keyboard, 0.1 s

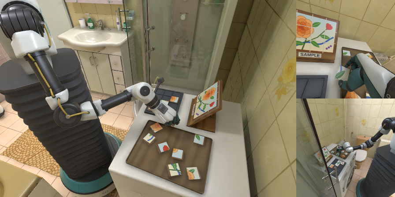R 94 614 534, 26 94 23, 73 -3 -68, 28, tips 15 16 124, 15 74 126, 7 44 67, -10 40 59, -21 40 54. Base. Camera 674, -2 66 75, 100 4 0

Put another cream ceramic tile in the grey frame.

> a3 r2 w18 k1 e6 x15 middle 0 0 -1 little 0 1 -1
